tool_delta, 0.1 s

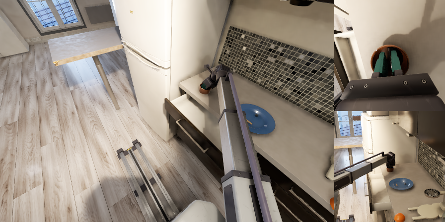R 267 570 712, -26 89 37, 82 0 58, 13. Base. Camera 1503, 0 76 65, 100 0 0

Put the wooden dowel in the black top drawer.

R513500474500501500500
